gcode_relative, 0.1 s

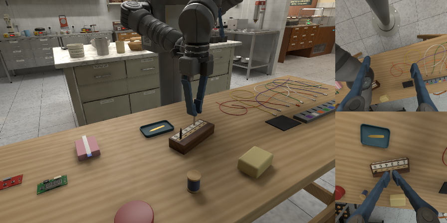R 639 -312 955, -1 0 -100, -26 97 0, 7. L 340 -15 1124, 0 0 -100, 47 88 0, 124. Camera 1061 -654 1217, -77 45 -44, 52 86 -3

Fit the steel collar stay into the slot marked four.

T1 G91 G1 X0.6 Y-2.2 Z-2.7 A0.0 B0.0 C0.0 S0.0
